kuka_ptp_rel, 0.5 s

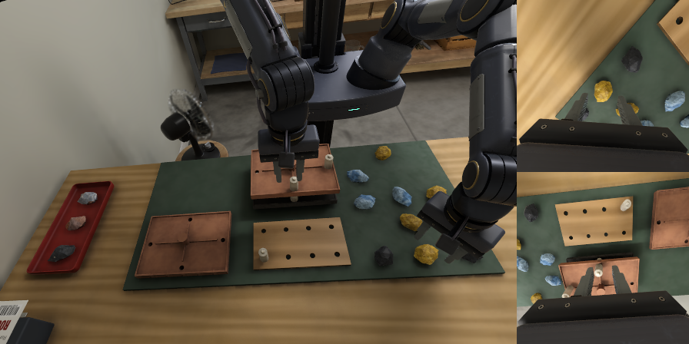R joints -5 35 5 87 -26 63 22, 516 -176 164, 0 0 -100, 0 -100 0, 33. L joints -8 68 2 47 -23 70 -35, 652 113 66, 0 0 -100, -80 -60 0, 55. Torso joints 534. Base. Camera 875 -195 615, -64 -8 -77, 0 99 -11

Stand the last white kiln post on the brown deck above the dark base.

R: PTP_REL {A1 6.11, A2 15.06, A3 -1.05, A4 -23.41, A5 0.62, A6 4.94, A7 -10.80}
L: PTP_REL {A1 -0.01, A2 -0.15, A3 -0.01, A4 0.26, A5 -0.01, A6 -0.13, A7 0.06}
